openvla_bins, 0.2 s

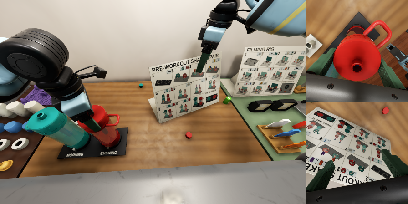R 198 -155 400, 0 63 78, -52 66 -54, 98. L -202 50 342, 0 64 77, 55 64 -53, 85. Base. Camera 517, 0 -63 -77

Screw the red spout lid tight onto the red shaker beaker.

128 128 128 128 128 128 228 128 128 128 128 128 129 223 128 128 128
